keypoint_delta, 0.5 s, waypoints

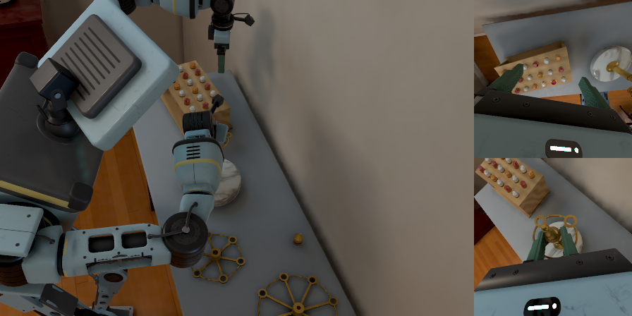R -26 988 988, 15 77 63, 97 0 -24, 29. L -6 940 1293, 1 100 0, -3 0 -100, 110. Base. Camera 1220, 3 74 67, 100 -5 0

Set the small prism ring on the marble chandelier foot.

R499502497528500493472500506 L500500500 B500500500
